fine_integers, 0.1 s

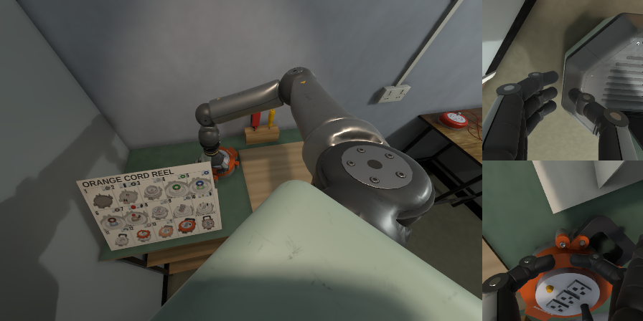R 509 -295 875, 3 2 -100, 77 64 4, 17, tips 0 -18 129, 23 99 133, 0 16 131, -23 103 129. L 121 284 435, 1 -1 -100, 1 -100 1, 13, tips 0 17 145, 23 -15 147, 0 -15 147, -23 -15 147. Base. Head -46 52. Camera 107 -54 1539, 43 -44 -79, -72 -70 0
50921,-29523,87470,13309,28298,511,1673,0,-1819,12925,2303,9854,13273,0,1625,13115,-2303,10255,12919,12087,28350,43507,31339,128,78,1344,0,1651,14477,2303,-1463,14661,0,-1464,14661,-2303,-1464,14661,0,0,0,-7982,9022

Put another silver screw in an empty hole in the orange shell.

50691,-32496,88790,12695,28596,511,1677,0,-1837,12927,2303,10280,12864,0,1637,13108,-2303,10291,12909,12077,28341,43520,31337,128,97,1396,0,1692,14491,2303,-1538,14658,0,-1539,14658,-2303,-1539,14658,-3,2,-2,-7976,9022
